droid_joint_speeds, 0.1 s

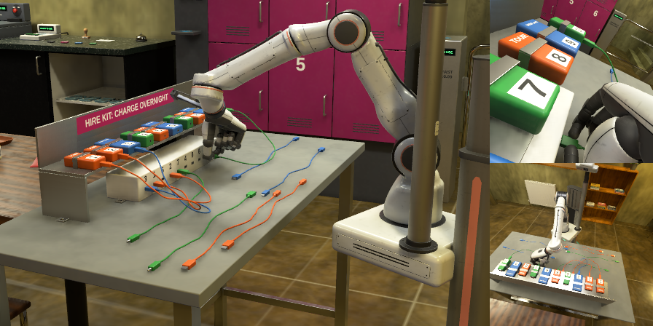R joints -31 25 94 -66 80 103, 654 181 842, 18 4 -98, 31 -95 2, 2, tips 23 50 154, 26 82 157, 9 64 89, -14 61 79, -31 59 72. Torso joints 360. Base. Camera -864 1466 1401, 70 -66 -28, -68 -73 0

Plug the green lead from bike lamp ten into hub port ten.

[-0.01, 0.02, 0.00, -0.04, 0.00, 0.15, 1.00, 0.000, 0.000, 0.000, 0.000, 0.000, 0.000, 0.000, 0.000, 0.000, 0.000, 0.000, 0.000, 0.000, 0.000, 0.000, 0.000, 0.000, 0.000, 0.00]
